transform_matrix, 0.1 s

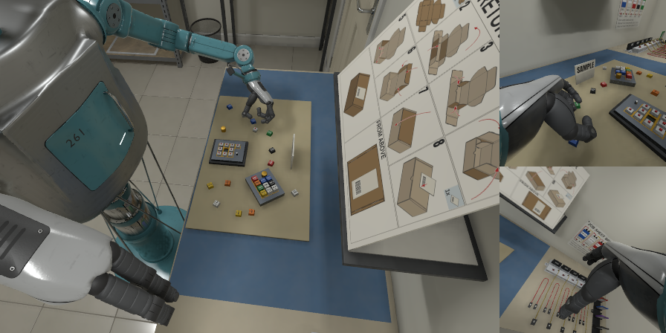R 472 -287 529, 0 0 -100, 100 0 0, 96, tips 15 -12 123, 21 106 124, 4 106 125. L 399 360 52, -9 -63 -77, -99 13 0, 20, tips 17 -23 107, 17 -72 108, 6 -44 74. Base. Camera 628 -307 818, -20 52 -83, 95 32 -3
right matrix: -0.001 1.000 -0.001 0.472 1.000 0.001 0.000 -0.287 0.000 -0.001 -1.000 0.529; gripper: 0.096; thumb: 0.015 -0.012 0.123; index: 0.021 0.106 0.124; middle: 0.004 0.106 0.125
left matrix: -0.101 -0.991 -0.086 0.399 -0.767 0.132 -0.628 0.360 0.634 0.003 -0.773 0.052; gripper: 0.020; thumb: 0.017 -0.023 0.107; index: 0.017 -0.072 0.108; middle: 0.006 -0.044 0.074
base: 0.000 0.000 0.000

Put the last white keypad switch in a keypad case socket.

left matrix: -0.102 -0.992 -0.069 0.399 -0.829 0.124 -0.546 0.360 0.550 0.002 -0.835 0.052; gripper: 0.008; thumb: 0.017 -0.030 0.106; index: 0.019 -0.060 0.108
